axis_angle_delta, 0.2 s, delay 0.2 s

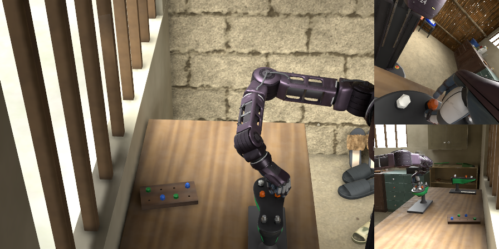R 442 -120 169, -1 1 -100, -50 86 1, 13, tips 13 21 105, 13 57 105, 6 36 62, -8 34 55, -18 33 50. Base. Camera 1427 904 1451, -44 -68 -59, -83 56 -3

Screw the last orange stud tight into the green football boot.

position: 0.1 0.0 0.0; rotation: -0.05 -0.02 1.00 7.6; gripper: 0.6; thumb: 0.0 0.5 0.0; index: 0.0 -0.4 0.0; middle: 0.0 0.0 0.0; little: 0.0 0.0 0.0
base: 0.0 0.0 0.0
